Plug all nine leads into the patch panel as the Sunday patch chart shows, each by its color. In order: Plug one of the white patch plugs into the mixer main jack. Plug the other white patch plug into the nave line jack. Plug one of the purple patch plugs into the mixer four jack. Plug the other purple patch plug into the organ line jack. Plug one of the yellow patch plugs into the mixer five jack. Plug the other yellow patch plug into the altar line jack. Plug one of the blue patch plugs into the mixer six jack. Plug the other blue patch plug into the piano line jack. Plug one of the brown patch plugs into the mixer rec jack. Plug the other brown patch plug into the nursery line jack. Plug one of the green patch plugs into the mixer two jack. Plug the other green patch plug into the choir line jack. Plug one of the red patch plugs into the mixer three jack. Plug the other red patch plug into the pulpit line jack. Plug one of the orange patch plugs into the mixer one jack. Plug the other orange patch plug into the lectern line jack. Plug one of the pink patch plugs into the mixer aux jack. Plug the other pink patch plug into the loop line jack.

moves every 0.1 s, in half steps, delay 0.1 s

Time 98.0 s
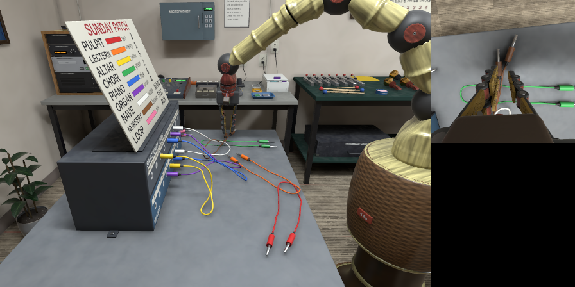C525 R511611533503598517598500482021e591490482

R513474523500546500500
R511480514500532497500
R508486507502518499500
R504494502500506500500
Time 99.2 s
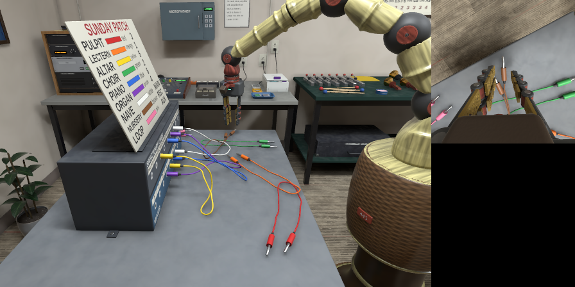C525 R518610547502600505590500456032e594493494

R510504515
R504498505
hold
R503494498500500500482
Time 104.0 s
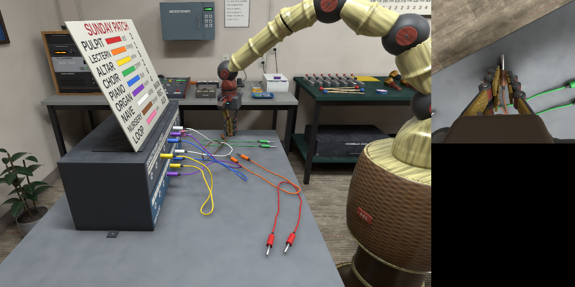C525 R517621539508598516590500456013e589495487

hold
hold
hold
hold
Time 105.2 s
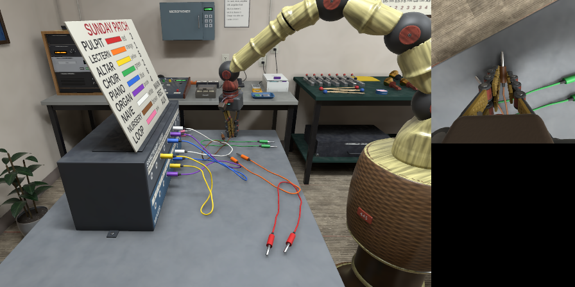C525 R516621536508598516590500456013e589494485

hold
hold
R504472499500496500500
R503446498500488500500
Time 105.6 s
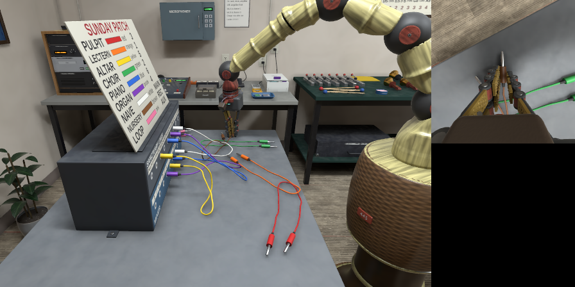C525 R516620535508598516590500457013e590494485

R498430494501466502500
R496440485500444500500
R485456474500432500500
R473474463500430500500
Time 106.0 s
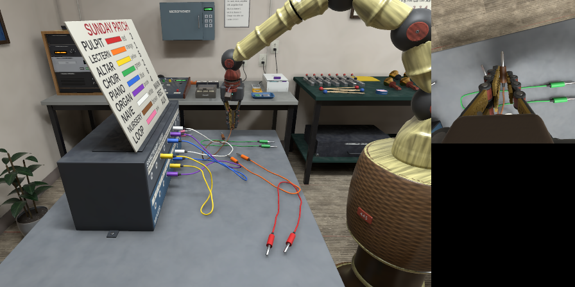C525 R515609534502598518599500485012e594488482

R469488453500428500500
R466492450500428500500
R466494448500428500500
R464494447498428501500
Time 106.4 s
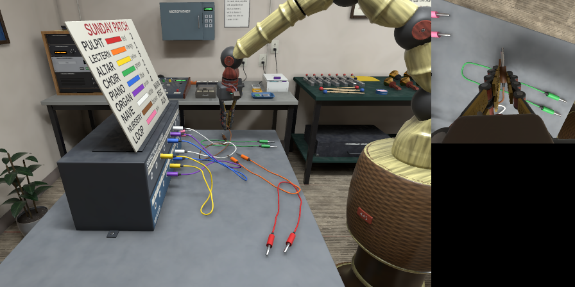C525 R507607522493598517590499543012e595484476

R464494447498428501500
R464494447498430501500
R464496447498430501500
R462496448498428501500
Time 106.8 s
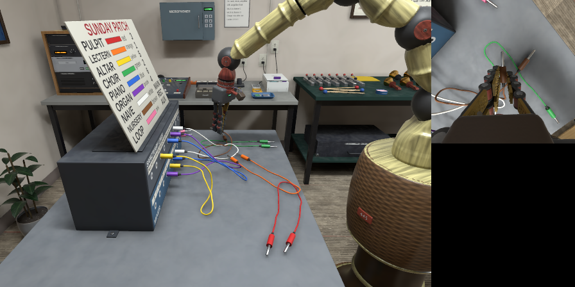C525 R499606511486598510557499582013e594485473

R459498448500428500500
R455498452500430500500
R442504462498444501500
R435512475498462501500
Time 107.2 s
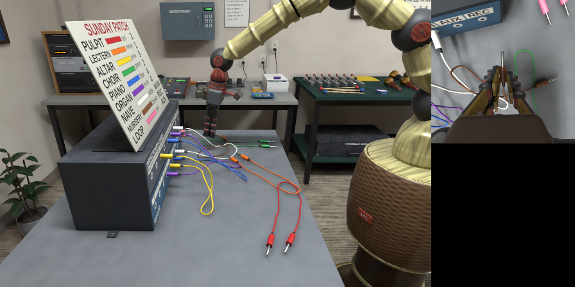C525 R488607501483599503512499599013e588489472

R437514488498482501500
R449510497500494503500
R473504498
hold
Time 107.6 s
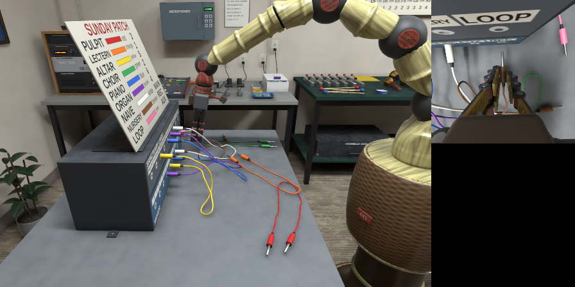C525 R477611500483599501504500600013e580496472

hold
R504494499500500500500
hold
hold
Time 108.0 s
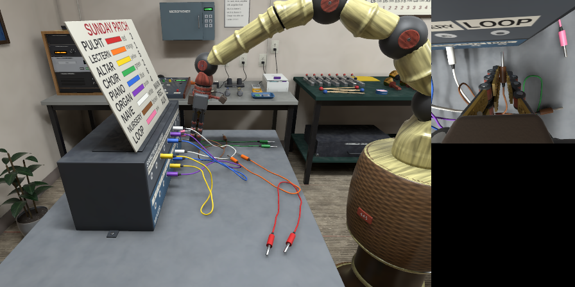C525 R477610500483599501504500600013e580496472

hold
hold
R497496500501498502500
R488498501503498500500
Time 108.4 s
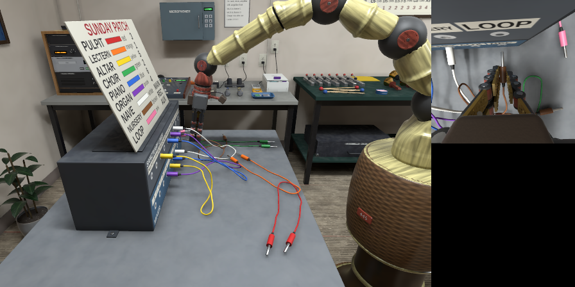C525 R477610500483598501503500600013e580496472

R486498501
R484496500
R482494499
R480496500
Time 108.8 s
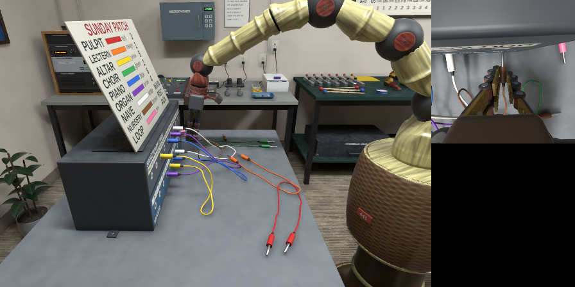C525 R474610500484599502503499600013e578499472

R473496501
R477498500
R486498501
R493498501501500502510
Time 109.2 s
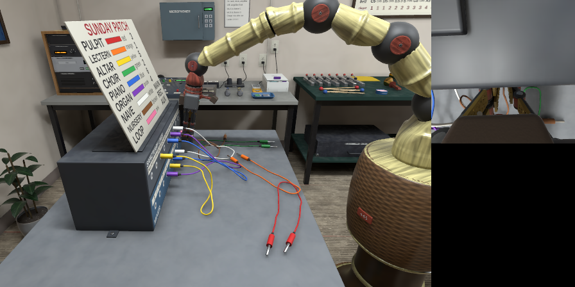C525 R469610501484599502503499600013e575503473

R494496499501500502508
hold
hold
hold
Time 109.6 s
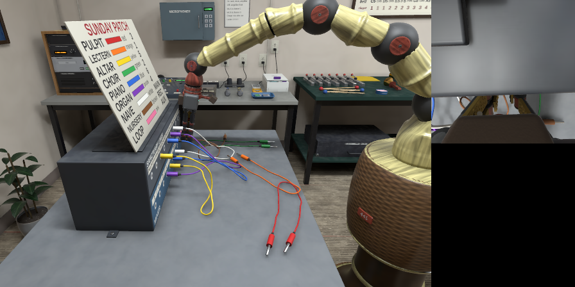C525 R468610501483599502503498600019e574504473

hold
R509492498
R514494499
R520496500
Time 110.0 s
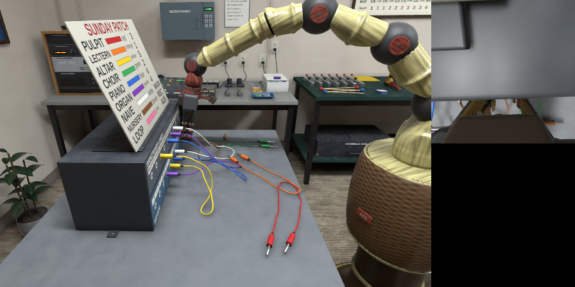C525 R469610501483599502503498600021e575502473

R516496498
hold
hold
R503496500500500500479
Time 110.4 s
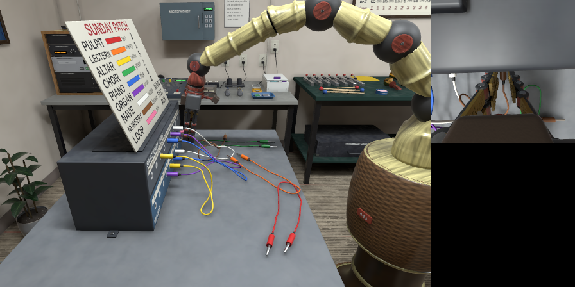C525 R471610500483599502503498600021e576501472

R504496499
hold
hold
R502496499
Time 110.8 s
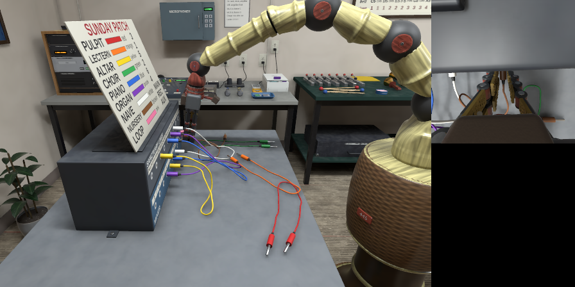C525 R471610500483599502503498600013e576501473

hold
hold
hold
hold
